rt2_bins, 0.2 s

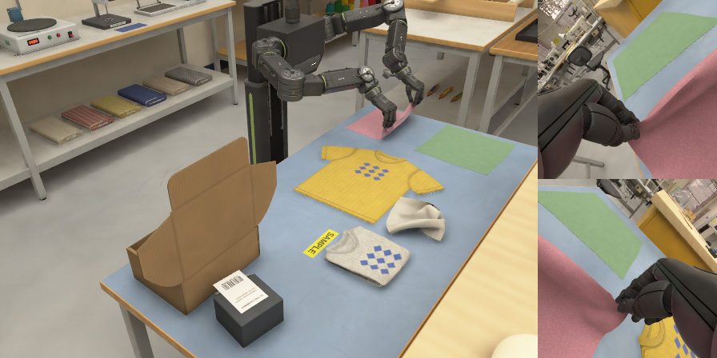R 582 -100 70, 12 0 -99, 99 0 12, 0, tips 12 40 104, 19 44 106, 3 44 106, -11 38 103, -23 40 92. L 577 126 70, 12 0 -99, -99 0 -12, 0, tips 12 -33 105, 19 -43 106, 4 -43 106, -10 -38 102, -23 -40 92. Base. Camera 1295 -1592 882, -56 63 -55, 76 64 -4

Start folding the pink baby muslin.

0 117 128 133 128 121 128 255 128 128 128 128 128 128 128 128 128 128 128 128 128 128 128 117 129 133 128 121 128 255 128 128 128 128 128 128 128 128 128 128 128 128 128 128 128 128 128 128
